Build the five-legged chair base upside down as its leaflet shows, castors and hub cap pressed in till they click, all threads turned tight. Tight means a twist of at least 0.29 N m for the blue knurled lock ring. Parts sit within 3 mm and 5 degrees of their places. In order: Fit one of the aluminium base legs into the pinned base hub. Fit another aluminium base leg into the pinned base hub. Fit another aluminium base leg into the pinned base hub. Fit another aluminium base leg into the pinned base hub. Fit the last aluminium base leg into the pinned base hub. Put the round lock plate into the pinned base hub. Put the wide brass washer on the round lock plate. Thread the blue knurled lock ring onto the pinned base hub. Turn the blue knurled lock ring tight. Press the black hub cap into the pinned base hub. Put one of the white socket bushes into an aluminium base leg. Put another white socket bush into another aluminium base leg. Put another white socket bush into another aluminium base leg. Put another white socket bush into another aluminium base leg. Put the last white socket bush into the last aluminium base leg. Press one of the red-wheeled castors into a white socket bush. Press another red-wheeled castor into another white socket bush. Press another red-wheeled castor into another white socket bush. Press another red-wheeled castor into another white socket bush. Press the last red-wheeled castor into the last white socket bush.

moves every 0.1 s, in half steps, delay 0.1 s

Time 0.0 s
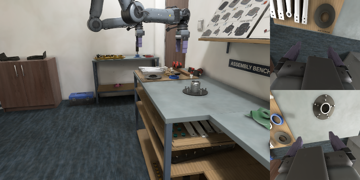C518 R573530531500600500513500401094e497476481 L508525619500600500513500401094e429482579

hold
R491512489500502500500 L484498508508486495500
R475528471501504502500 L456496523523462488500
R458544456501506502500 L435496532529448482500
R454548451503508501500 L433492536529444475500
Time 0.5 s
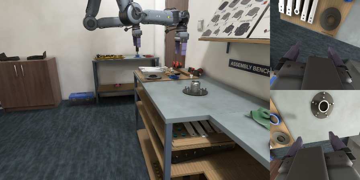C518 R569534527499600500511501401094e494478479 L502525622505599512532510406094e420479581

R458548449503508501500 L435490536529444472500
R447554439501510502500 L426490540531440464500
R433562429501512502500 L414488547533430451500e400410511
R424562413500510500500 L414488540530436450500e423426457
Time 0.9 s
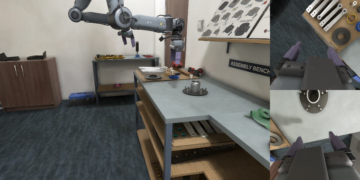C518 R558546514499600502503502400094e481483471 L486522631518590540574515434094e395463590

R422556407497510499500 L433488533524452459500
R420548411497510499500 L462492522513472473500
R417540411496508498500 L486498509507490488500
R415532407493506497500 L498500501
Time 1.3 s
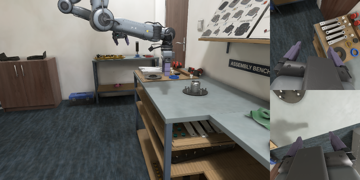C518 R540558494499600501496501400094e462485460 L474520637525577559592500461094e382450582

R414524405493506497500
R411516405493506497500 L501500502500500500500
R409508406492504495500
R414498405491500496500
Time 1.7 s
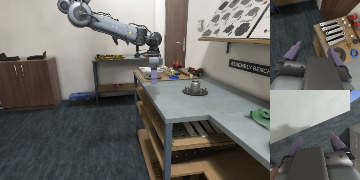C518 R520563473502600496491496400094e441480448 L474520637525577559592500462094e382450581

R416492409491498496500
R429490426492498495500
R448490448
R475494471497500499500
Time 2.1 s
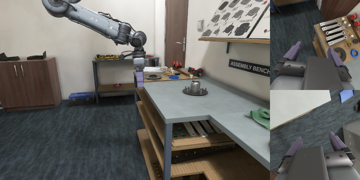C518 R503561454505599490492491401094e423469438 L473520637525577559592500462094e382450581

R491498489
hold
hold
hold
B500501498
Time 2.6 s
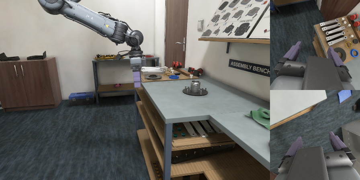C518 R501560452505599489492490401094e419466437 L474520637525577559592500462094e382450581

B498502493
B497505487
B496507480
B494510473
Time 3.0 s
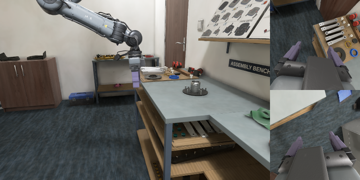C518 R499560451505599489490490401094e417466438 L475520638526577559592500460094e383450583

B492512466
B491514460
B490516455
B490518450
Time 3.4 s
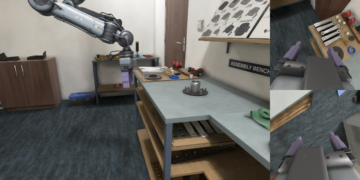C518 R488560452504599489480490403094e405466447 L483520639532577556587500451094e386450595

B489520444
B487522439
B486524435
B486525431
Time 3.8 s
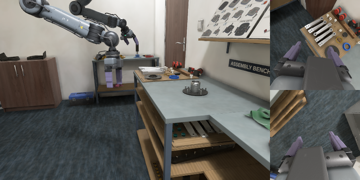C518 R470560454502599488464490407094e387466464 L498520640541577550577500436094e394450612

B485526428
B485527425
B484528422
B484529420
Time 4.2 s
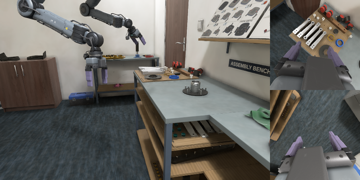C518 R447560462499599488444490418094e369466490 L515520637551577539561500421094e408450634

B484530419
B484530418
B483530418
B483530418
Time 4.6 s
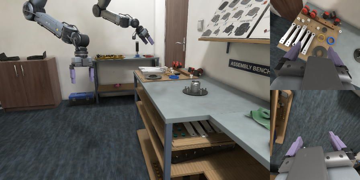C518 R424560477496599489425490435094e355466524 L534520629559577525539500408094e430450653

B484529419
B484529420
B485528422
B485527425
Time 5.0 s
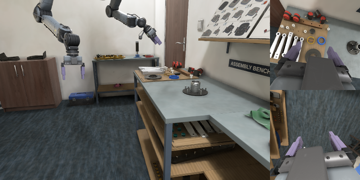C518 R406560497494599490411490456094e351466560 L551520617564577510515500401094e455450666

B485526428
B486525431
B487523436
B487522440
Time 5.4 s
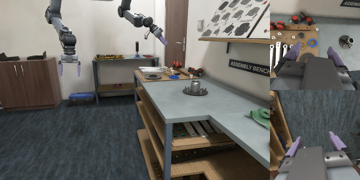C518 R394560519491599492403490477094e355466592 L562520602564577495492500400094e481450672

B488520445
B489518450
L499500498 B491516455
B492514461
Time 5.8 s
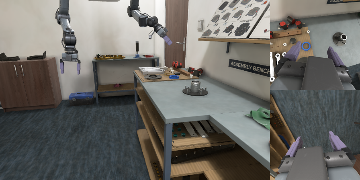C518 R389560537490599493401490494094e363466616 L569520590562577484475500403094e501450672

B493511467
B494509474
B496507480
B497505487
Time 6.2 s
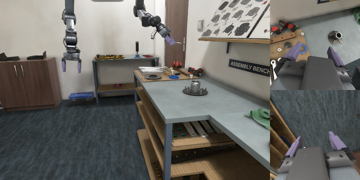C518 R387560548489599495401490504094e370466629 L572520582560577478465500406094e512450671

B498502493
hold
hold
hold
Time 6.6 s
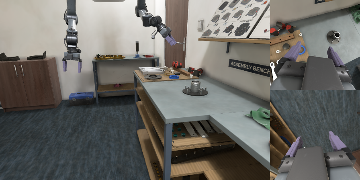C518 R387560551489599495401490507094e371466632 L572520580560577476462500407094e515450671

hold
hold
hold
R500508500e500508500 L500508500e500508500
R500520500e500520500 L500520500e500520500
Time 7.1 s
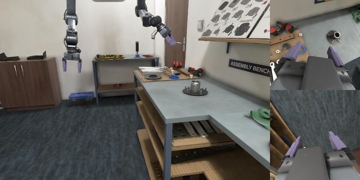C518 R387560551489599495401490507094e371466632 L572520579560577476462500407094e515450671

R500532500e500532500 L500532500e500534500
R500542500e500540500 L500542500e500540500
R500552500e501544497 L500552500e501544497
R500550500e501544497 L500550500e501544497
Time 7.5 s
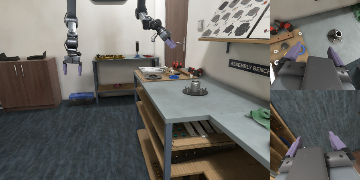C518 R387567551489599495401490507094e371473632 L572527580560577476462500407094e515457671

R500542500e500542500 L500542500e500542500
R500538500e500540500 L500538500e500540500
R500538500e500538500 L500538500e500538500
R500540500e500538500 L500540500e500538500
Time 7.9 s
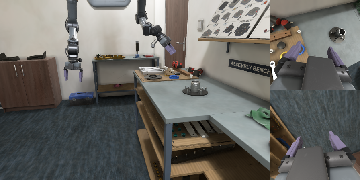C518 R387578551489599495401490507094e372483632 L572538580560577476462500407094e516466670

R500536500e500538500 L500536500e500538500
R500538500e500538500 L500538500e500538500
R500538500e500538500 L500538500e500538500
R500538500e500538500 L500538500e500538500
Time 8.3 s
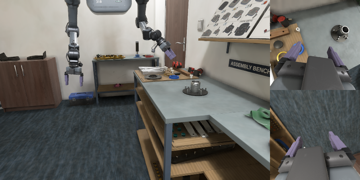C518 R387586551489599495401490507094e372491632 L572546579560577476462500407094e516475670

R500534500e499538503 L500534500e500538500
R500536500e499538503 L500536500e500540500
R500534500e499538503 L500534500e499538503
R500524500e499532503 L500524500e499532503
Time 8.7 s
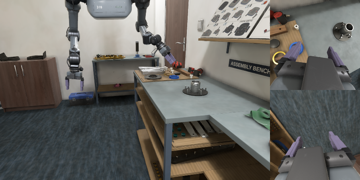C518 R387595551489599495401490507094e372500632 L572555579560577476462500407094e516483670

hold
hold
hold
hold
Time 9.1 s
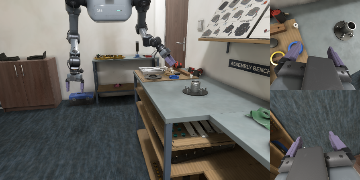C518 R387597551489599495401490507094e371504632 L572557580560577476462500407094e515487671

R500502500
L498502501
L480506513
L459508529
L452510533
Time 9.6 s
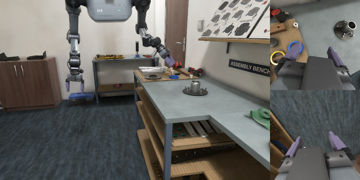C518 R387598551489599495401490507094e371504632 L571558580560577476462500407094e514486671

L455510531
L461508527
L461508525e494478513
L454512529499500503497e578482514
